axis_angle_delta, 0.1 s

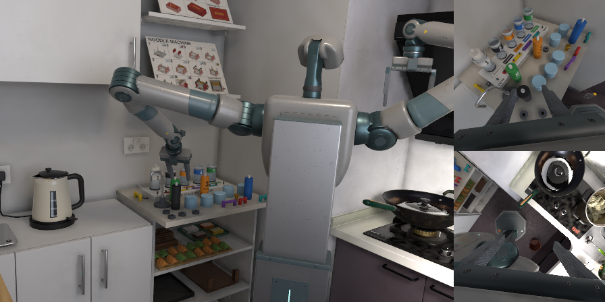R 175 -329 569, 0 0 -100, -13 -99 0, 128. L 300 551 163, 57 2 -82, 3 -100 0, 65. Base. Camera -1409 -33 651, 96 21 -19, 23 -97 6

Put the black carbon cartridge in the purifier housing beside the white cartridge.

right position: 0.0 0.0 0.0
left position: 0.8 0.9 0.0; rotation: 0.05 -1.00 0.00 3.3
base: 0.0 0.0 0.0
